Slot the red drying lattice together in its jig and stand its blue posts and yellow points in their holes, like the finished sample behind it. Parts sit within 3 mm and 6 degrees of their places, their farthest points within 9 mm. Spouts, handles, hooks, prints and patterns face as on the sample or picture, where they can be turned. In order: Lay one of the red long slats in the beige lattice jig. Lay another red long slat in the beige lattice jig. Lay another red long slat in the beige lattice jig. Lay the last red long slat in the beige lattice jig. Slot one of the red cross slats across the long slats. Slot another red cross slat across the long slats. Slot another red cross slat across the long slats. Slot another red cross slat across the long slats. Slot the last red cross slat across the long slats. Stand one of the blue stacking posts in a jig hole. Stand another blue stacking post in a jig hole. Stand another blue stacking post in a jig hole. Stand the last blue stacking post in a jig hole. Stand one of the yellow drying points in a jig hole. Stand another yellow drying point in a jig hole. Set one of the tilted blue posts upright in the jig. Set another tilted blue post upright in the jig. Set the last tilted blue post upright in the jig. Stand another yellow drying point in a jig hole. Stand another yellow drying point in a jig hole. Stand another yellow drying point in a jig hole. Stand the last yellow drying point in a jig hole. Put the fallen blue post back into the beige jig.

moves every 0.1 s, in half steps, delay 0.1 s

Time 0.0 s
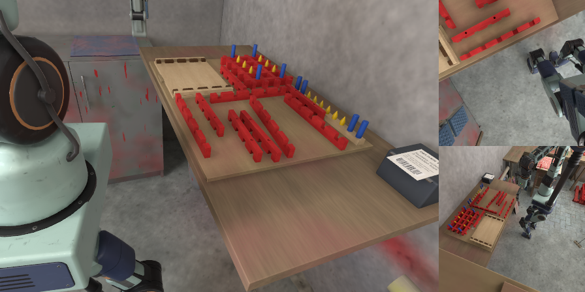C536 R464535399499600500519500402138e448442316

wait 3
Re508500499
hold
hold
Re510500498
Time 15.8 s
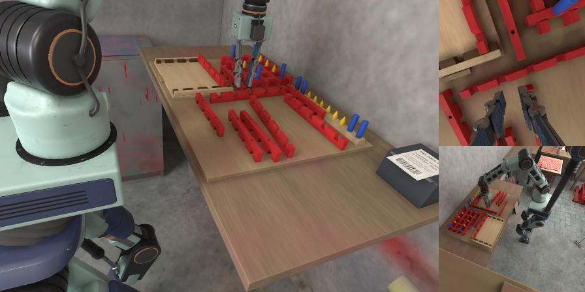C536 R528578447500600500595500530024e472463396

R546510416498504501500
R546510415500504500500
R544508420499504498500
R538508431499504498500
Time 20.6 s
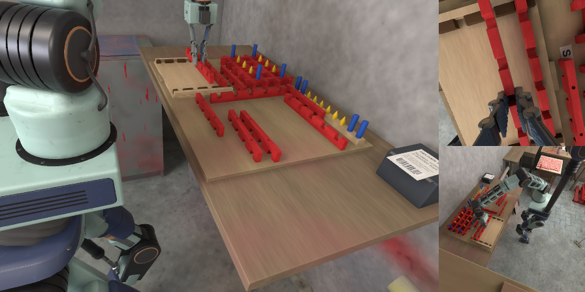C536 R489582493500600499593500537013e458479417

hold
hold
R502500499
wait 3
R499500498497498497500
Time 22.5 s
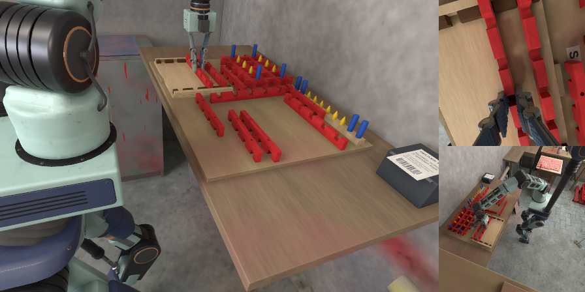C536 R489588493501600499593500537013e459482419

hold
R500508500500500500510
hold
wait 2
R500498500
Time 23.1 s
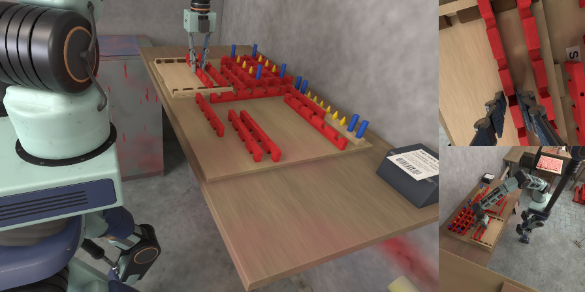C536 R489588493501600499593500537023e459482419

R500482500
R502456499
R507434495
R527440482e504472479
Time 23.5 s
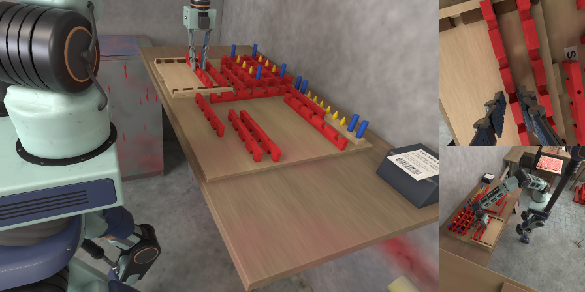C536 R489583493501600499593500537023e458480418

R555464461e516472476
R574486446e527476473
R581500441e534480474
R582506438e537484475
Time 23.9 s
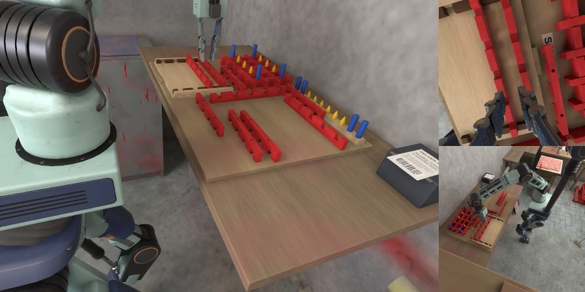C536 R499575485501600500593499537023e461474413

R582508438e536488478
R583506440e537492479
R581506441500500500500e538496481
R581508441e538498481
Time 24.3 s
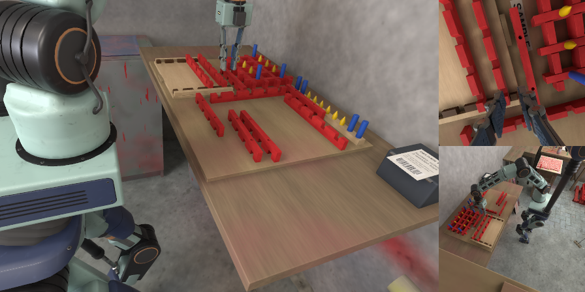C536 R517576472501600500593499537023e470471407

R583508440e540502482
R581508441e540504482
R580508439e542506482
R580508439500500500500e543508483
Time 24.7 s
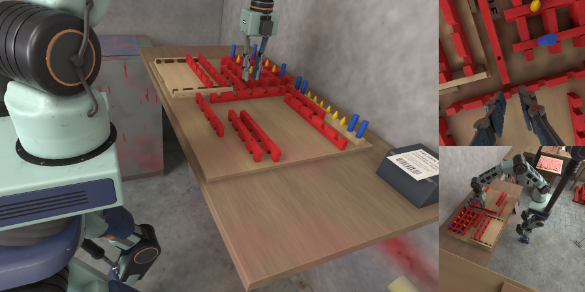C536 R535578459500600500593500537023e478471403

R581508441
R583508440
R581506441
R579506441500502500500
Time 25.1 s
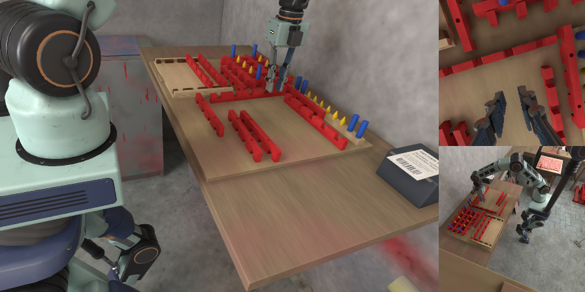C536 R553579446500600500593500537023e488474399

R581506441
R575508443
R566506451
R549504463
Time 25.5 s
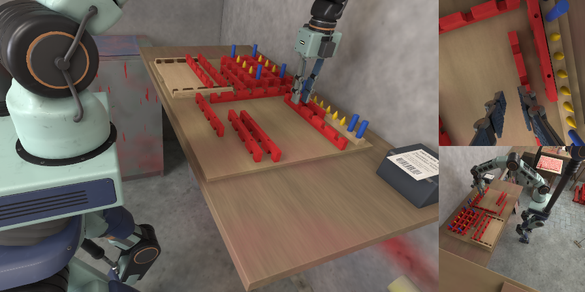C536 R571581433500600500593500536023e499478394

R535502476
R520504485
R507506495
hold
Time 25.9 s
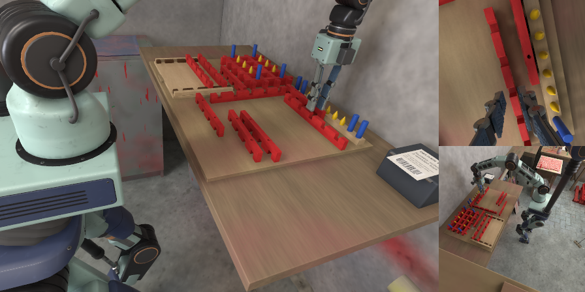C536 R579582427500600500593500536023e504482391

hold
hold
R500500500
hold
R500504500
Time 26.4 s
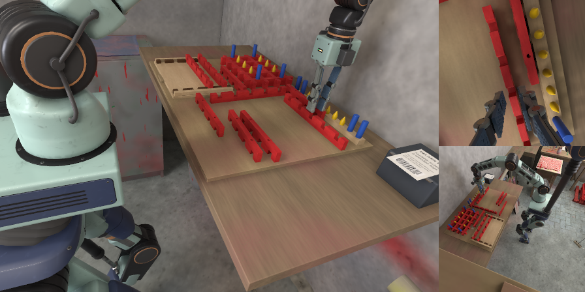C536 R579582427500600500593500536023e504482392

R500510500
R500518500500498500500
R500528500
R500530500e505514511
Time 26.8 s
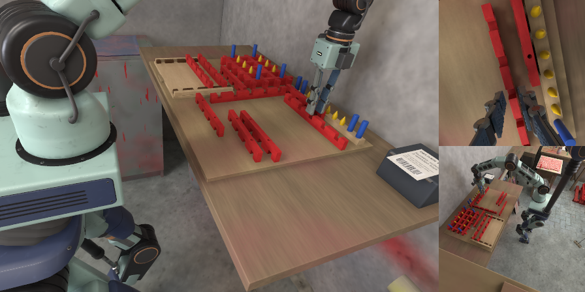C536 R579585427500600500593500537023e505483392

R500524500
R500514500
R500506500
hold
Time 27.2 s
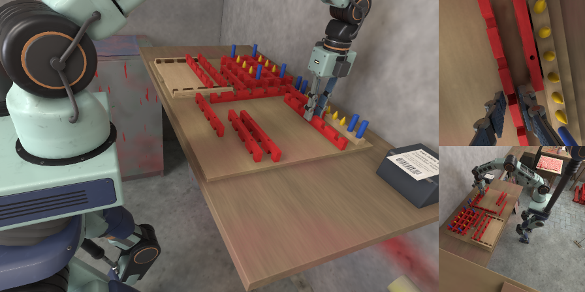C536 R579590427500600500593500537023e506485393

R500498500500500500476
hold
R500500500
hold
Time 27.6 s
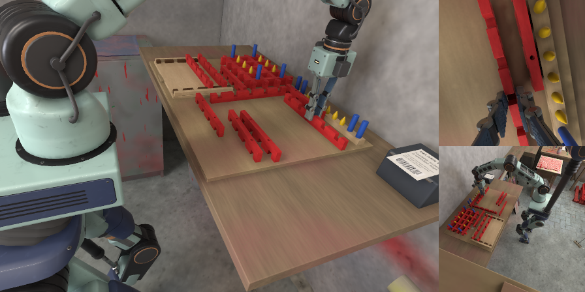C536 R579589427500600500593500537014e506485393

hold
hold
R500498500
R500488500
R498472501
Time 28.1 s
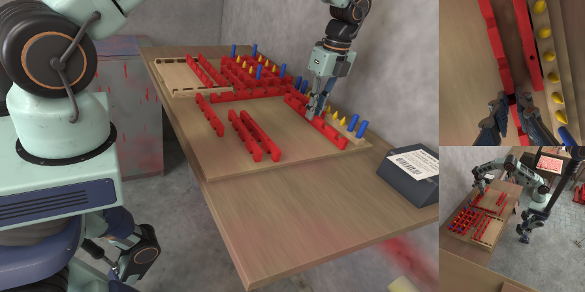C536 R579589427500600500593500537013e506485393

R484456509
R468450521
R440460537
R421476548
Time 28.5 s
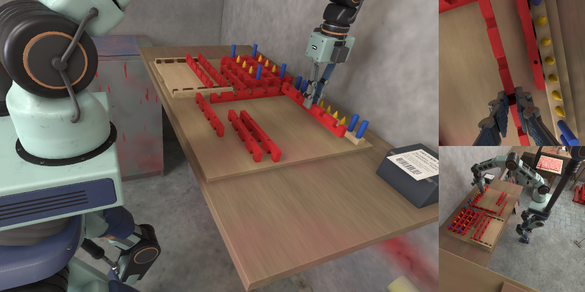C536 R574580430501600500593499537013e502480393

R410488555
R410494555
R410498555e448480521
R410498555e448482521
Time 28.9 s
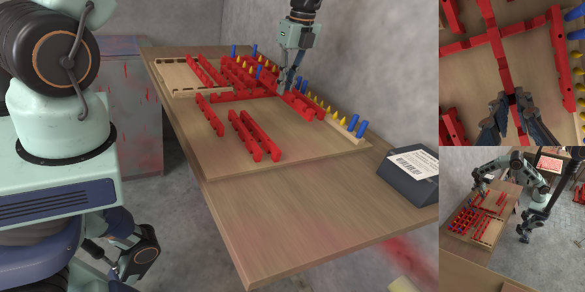C536 R554578442501600500593499537013e490472396

R409498557e451484517
R409498557e453486516
R409500555
R410498555501500502500
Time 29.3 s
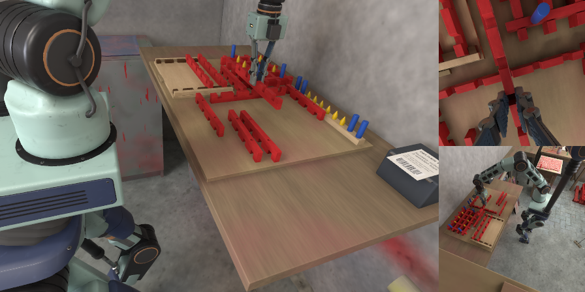C536 R535578454501600500593500537013e479468400

R409498555
R410498555
R412500554
R409498555
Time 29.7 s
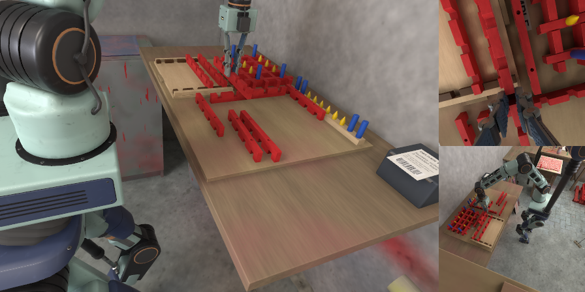C536 R515577466500600500593500537013e470467403

R409498555
R410498555e455508522
R410500555
R411502556
